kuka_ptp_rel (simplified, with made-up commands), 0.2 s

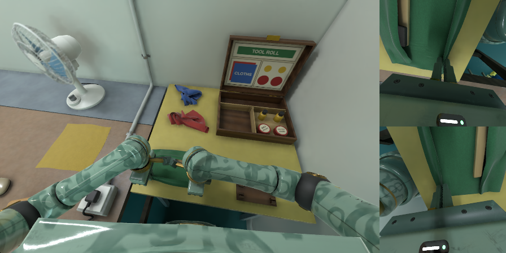R joints 40 16 -79 109 78 -122 41, 286 -13 793, 1 1 -100, 99 -11 1, 4. L joints 18 33 -47 120 77 -126 4, 307 169 793, -1 0 -100, -99 11 1, 7. Torso joints 354. Base. Head 3 54. Camera 132 4 1381, 58 3 -81, 5 -100 0

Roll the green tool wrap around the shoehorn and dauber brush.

R: PTP_REL {A1 0.46, A2 -0.12, A3 0.13, A4 -0.40, A5 0.85, A6 -0.45, A7 -0.05}
R: GRIP(6.2)
L: PTP_REL {A1 0.28, A2 -0.16, A3 0.01, A4 -0.34, A5 0.13, A6 -0.02, A7 -0.12}
L: GRIP(6.8)
